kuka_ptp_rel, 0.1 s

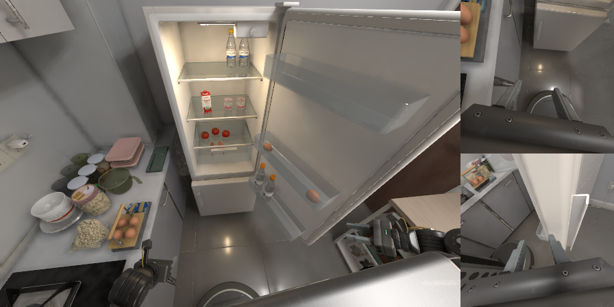R joints -54 57 32 93 -48 30 26, 258 -530 323, 52 59 -61, 69 -72 -10, 44. L joints -15 32 -43 130 23 -72 15, 319 207 262, 48 -10 -87, -25 -97 -2, 63. Torso joints 925. Base. Camera 129 -15 975, 71 -14 -70, -19 -98 0

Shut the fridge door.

R: PTP_REL {A1 3.71, A2 5.63, A3 -7.12, A4 -7.34, A5 -0.05, A6 10.64, A7 -4.11}
L: PTP_REL {A1 -0.02, A2 0.28, A3 0.05, A4 0.05, A5 -0.66, A6 0.11, A7 0.79}
